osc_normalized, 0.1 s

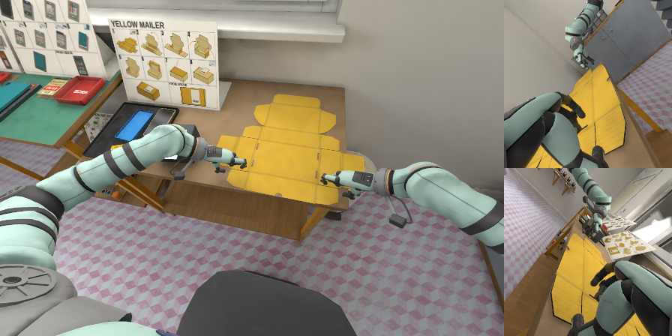R 465 -119 737, 7 25 -97, 27 93 26, 31, tips 13 9 91, 13 70 92, 6 37 62. L 468 177 738, 7 -25 -97, -26 93 -26, 31, tips 13 -9 91, 13 -70 92, 5 -37 63. Base. Head 14 45. Camera 199 20 1243, 49 17 -86, 24 -97 -6

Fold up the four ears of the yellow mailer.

[0.003, -0.001, -0.050, 0.000, 0.000, 0.000, 0.22, 0.000, 0.000, 0.000, 0.000, 0.000, 0.000, 0.000, 0.000, 0.000, 0.000, 0.000, -0.051, 0.000, 0.000, 0.000, 0.22, 0.000, 0.000, 0.000, 0.000, 0.000, 0.000, 0.000, 0.000, 0.000, 0.000, 0.000, 0.000, 0.000, 0.000]
